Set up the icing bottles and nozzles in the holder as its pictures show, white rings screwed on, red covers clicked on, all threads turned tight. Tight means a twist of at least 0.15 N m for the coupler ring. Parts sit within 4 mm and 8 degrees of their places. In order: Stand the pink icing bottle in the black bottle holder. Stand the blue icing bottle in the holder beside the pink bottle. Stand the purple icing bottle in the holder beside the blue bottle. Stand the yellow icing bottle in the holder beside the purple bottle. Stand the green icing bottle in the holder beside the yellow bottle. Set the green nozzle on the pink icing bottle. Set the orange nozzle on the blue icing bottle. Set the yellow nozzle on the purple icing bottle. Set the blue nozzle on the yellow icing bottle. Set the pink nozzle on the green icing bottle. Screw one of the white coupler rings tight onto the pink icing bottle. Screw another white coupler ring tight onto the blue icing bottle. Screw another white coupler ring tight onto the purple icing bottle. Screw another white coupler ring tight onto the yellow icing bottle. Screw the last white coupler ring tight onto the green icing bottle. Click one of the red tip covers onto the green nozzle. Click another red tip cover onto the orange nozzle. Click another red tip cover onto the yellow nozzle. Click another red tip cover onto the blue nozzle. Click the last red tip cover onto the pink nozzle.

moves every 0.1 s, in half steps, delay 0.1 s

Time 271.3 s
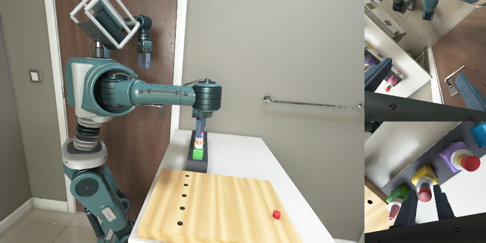C517 R527583479499600501552499585033e521526403 L450516534500600500453500588110e390471577

R500498500
R500486500
R503472495
R514470473
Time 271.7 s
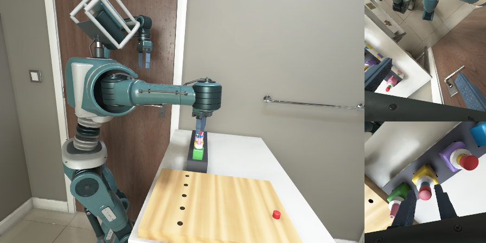C517 R527580479499600501552499585033e521525403 L450516534500600500453500588110e390471577

R529480448
R542496423e475500435
R549508408e469504430
R552518403e463508427
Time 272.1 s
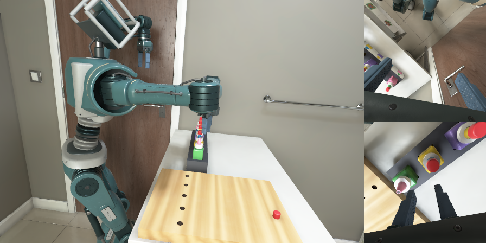C517 R535578464499600502552499585033e516525391 L450516534500600500453500588110e390471577

R551524405498500499503
R551526405
R549526404
R549526404
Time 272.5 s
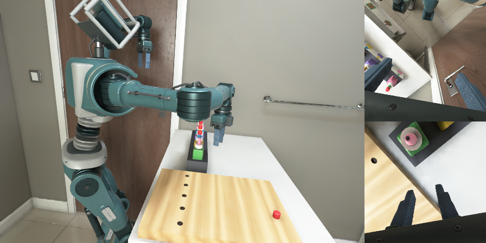C517 R545583447499600501552499585036e510527381 L450516534500600500453500588110e390471577

R549526404
R551524405
R551524405
R550524407
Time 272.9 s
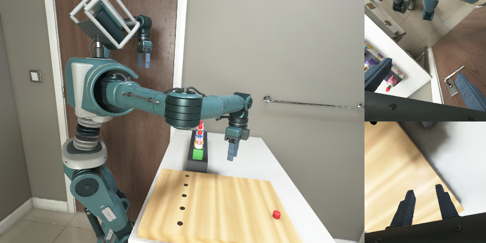C517 R557589424500600502552499585036e503530372 L450516534500600500453500588110e390471577

R550526407
R550526407
R548524406e499500497
R550524407e505498503
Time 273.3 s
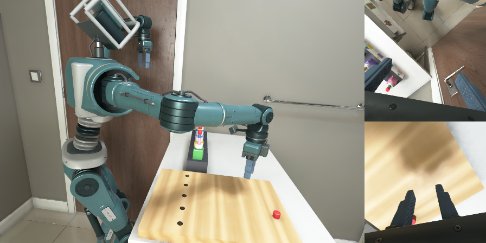C517 R567594407500600502552499585036e501531370 L450516534500600500453500588110e390471577

R550526407
R547532412
R544534419
R532530442
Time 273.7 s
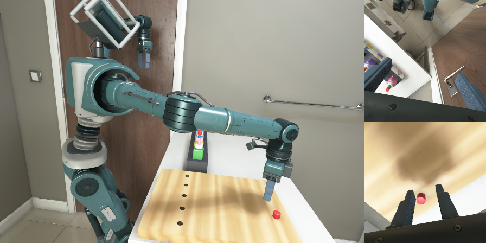C517 R577600387500600502552498585036e503532372 L450516534500600500453500588110e390471577

R520524465
R510514485
hold
hold
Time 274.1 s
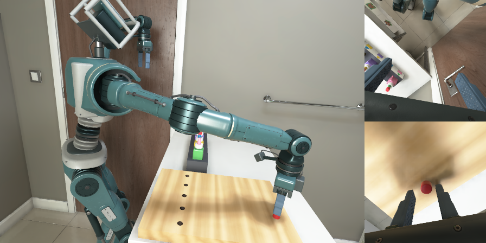C517 R581604380501600501552498585036e507535377 L450516534500600500453500588110e390471577

hold
R501514503
R500526504
R500530504
